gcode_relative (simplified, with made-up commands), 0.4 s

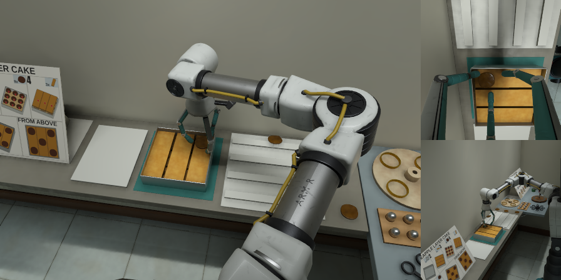R 619 -105 863, 0 0 -100, -84 54 0, 61, tips 0 -37 199, 32 18 200, -32 18 199. Base. Camera 8 -210 1610, 64 9 -77, 11 -99 -2

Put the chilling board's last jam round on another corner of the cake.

G91 G1 X16.8 Y-78.1 Z6.3 A-0.2 B-0.8 C-11.6 S65.8
